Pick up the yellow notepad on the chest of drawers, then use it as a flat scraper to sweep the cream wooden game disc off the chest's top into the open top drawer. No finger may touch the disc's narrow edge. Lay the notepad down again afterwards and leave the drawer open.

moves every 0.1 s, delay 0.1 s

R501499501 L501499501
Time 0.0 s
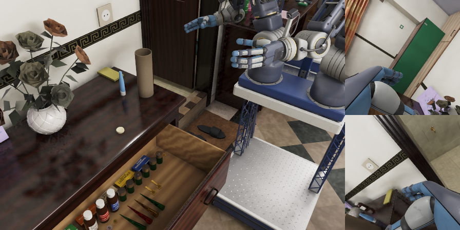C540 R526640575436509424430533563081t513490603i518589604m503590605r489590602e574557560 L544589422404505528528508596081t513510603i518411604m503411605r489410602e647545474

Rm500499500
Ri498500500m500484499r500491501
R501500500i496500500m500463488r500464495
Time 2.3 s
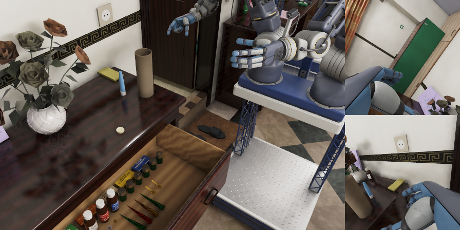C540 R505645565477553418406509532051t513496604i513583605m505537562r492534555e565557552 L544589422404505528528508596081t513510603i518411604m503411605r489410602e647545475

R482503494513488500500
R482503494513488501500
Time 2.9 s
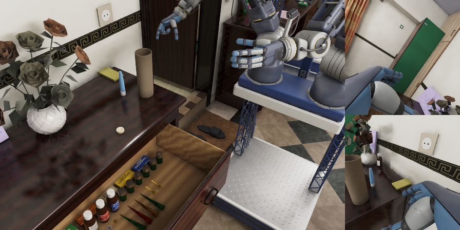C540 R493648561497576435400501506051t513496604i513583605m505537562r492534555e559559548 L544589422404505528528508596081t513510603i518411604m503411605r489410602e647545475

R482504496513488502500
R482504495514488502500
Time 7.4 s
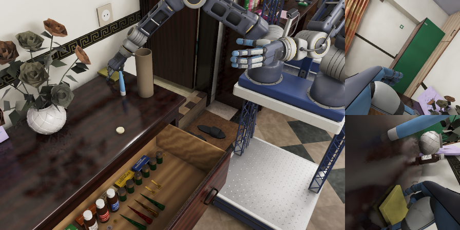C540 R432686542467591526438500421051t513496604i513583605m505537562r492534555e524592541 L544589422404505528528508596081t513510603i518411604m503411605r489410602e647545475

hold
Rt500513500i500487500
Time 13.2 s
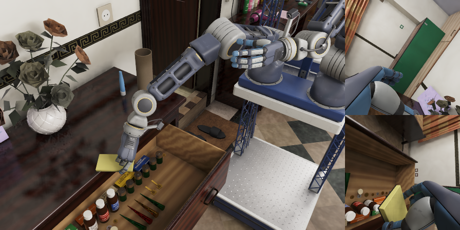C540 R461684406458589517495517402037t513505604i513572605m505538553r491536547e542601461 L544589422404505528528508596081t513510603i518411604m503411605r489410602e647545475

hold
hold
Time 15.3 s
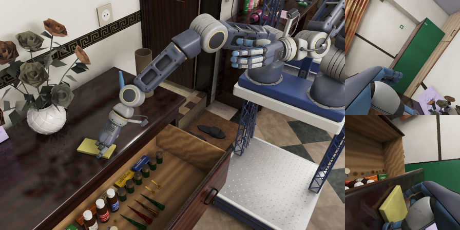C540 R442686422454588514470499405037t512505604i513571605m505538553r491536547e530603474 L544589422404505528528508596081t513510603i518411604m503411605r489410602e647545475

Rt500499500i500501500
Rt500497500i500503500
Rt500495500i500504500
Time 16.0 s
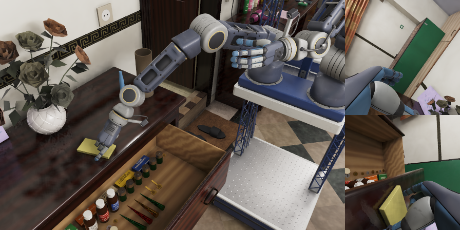C540 R442686422454588514470499405055t512493604i512585605m505536558r492535551e530603474 L544589422404505528528508596081t513510603i518411604m503411605r489410602e647545475

Rr500499504
R501497501t500501500m500500502r500499503
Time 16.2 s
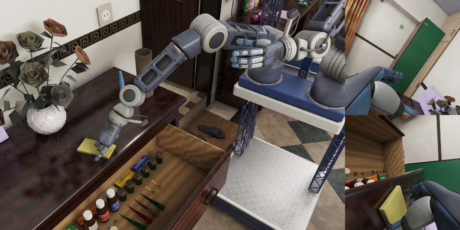C540 R442686422454588514470499405055t512493604i512585605m505536560r492535553e530603474 L544589422404505528528508596081t513510603i518411604m503411605r489410602e647545475

R501491501
R502483500m500500501
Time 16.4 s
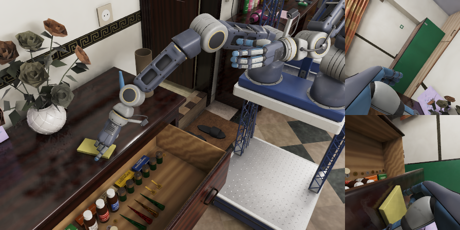C540 R442686422454588514470499405054t512494604i512585605m505536561r492534555e531603474 L544589422404505528528508596081t513510603i518411604m503411605r489410602e647545475

R504473499
R506466498
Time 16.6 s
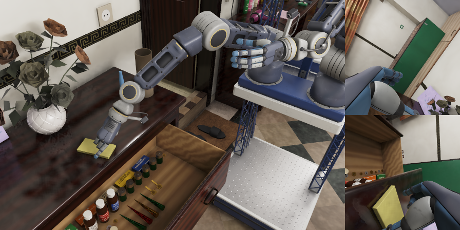C540 R442681422454588514470499405054t512494604i512585605m505536562r492534555e532601474 L544589422404505528528508596081t513510603i518411604m503411605r489410602e647545475

R510463496
R513463496
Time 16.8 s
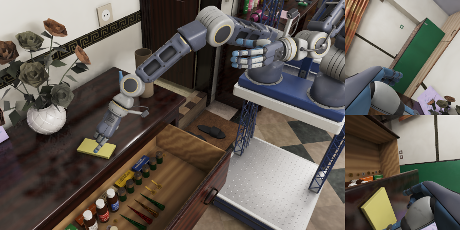C540 R443674422454588514470499405054t512494604i513585605m505536562r492534555e535596473 L544589422404505528528508596081t513510603i518411604m503411605r489410602e647545475

R513467495
R512473496
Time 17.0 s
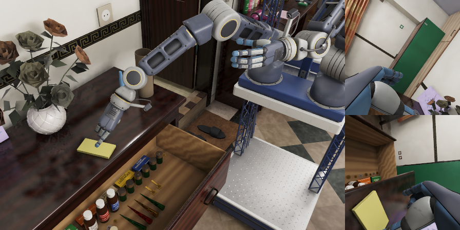C540 R446666420454588514470499404054t512494604i513585605m505536562r492534555e539591472 L544589422404505528528508596081t513510603i518411604m503411605r489410602e647545475

R510479497
R508483497
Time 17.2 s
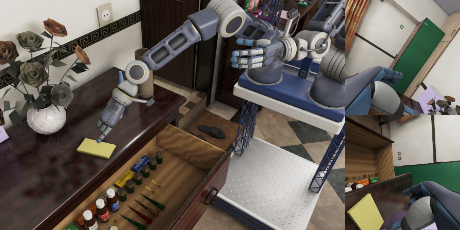C540 R448660419454588514470499404054t512494604i513585605m505536562r492534555e542587471 L544589422404505528528508596081t513510603i518411604m503411605r489410602e647545475

R505490499
hold
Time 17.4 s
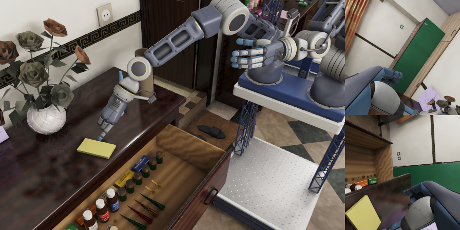C540 R450658419454588514470499405054t512494604i513585605m505536562r492534555e544585471 L544589422404505528528508596081t513510603i518411604m503411605r489410602e647545475

hold
hold
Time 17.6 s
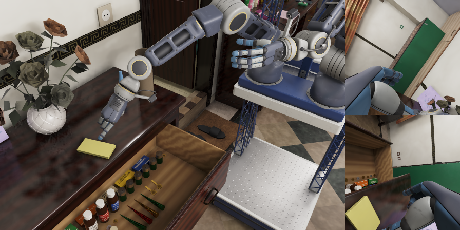C540 R450657419454588514470499405054t512494604i513585605m505536562r492534555e544585471 L544589422404505528528508596081t513510603i518411604m503411605r489410602e647545475

hold
hold
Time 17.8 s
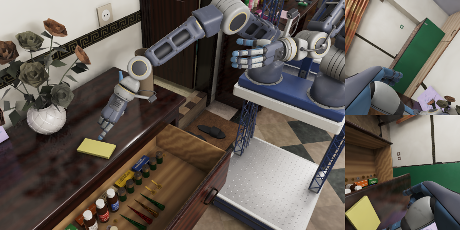C540 R450657419454588514470499405054t512494604i513585605m505536562r492534555e544585471 L544589422404505528528508596081t513510603i518411604m503411605r489410602e647545475

hold
hold
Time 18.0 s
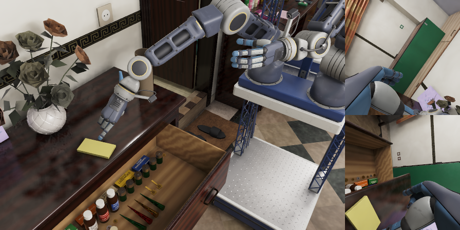C540 R450657419454588514470499405054t512494604i513585605m505536562r492534555e544585471 L544589422404505528528508596081t513510603i518411604m503411605r489410602e647545475

hold
hold
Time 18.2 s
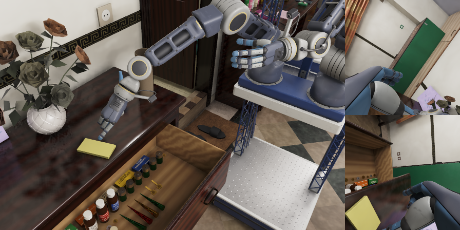C540 R450657419454588514470499405054t512494604i513585605m505536562r492534555e544585471 L544589422404505528528508596081t513510603i518411604m503411605r489410602e647545475

done
